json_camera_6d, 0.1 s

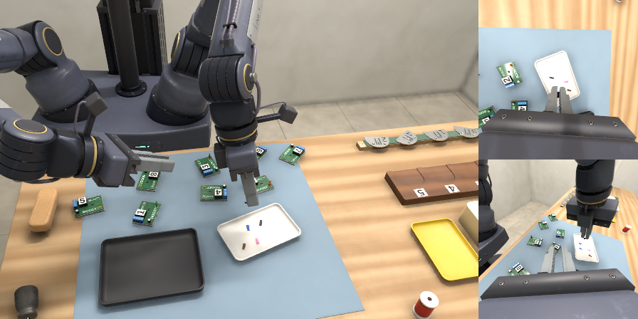R -131 6 739, 76 8 64, 57 39 -72, 13. L 23 68 761, 19 85 48, 3 49 -87, 4. Camera 636, 4 -74 -67
{"right": {"position": [-0.131, 0.006, 0.739], "rotation": [0.314, -0.915, -0.252, 0.568, 0.394, -0.722], "gripper": 0.013}, "left": {"position": [0.023, 0.068, 0.761], "rotation": [0.981, -0.185, -0.064, 0.035, 0.485, -0.874], "gripper": 0.004}}

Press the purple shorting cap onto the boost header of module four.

{"right": {"position": [-0.119, 0.008, 0.747], "rotation": [0.302, -0.918, -0.255, 0.566, 0.388, -0.727], "gripper": 0.013}, "left": {"position": [-0.012, 0.042, 0.770], "rotation": [0.968, -0.109, 0.224, 0.249, 0.403, -0.881], "gripper": 0.000}}
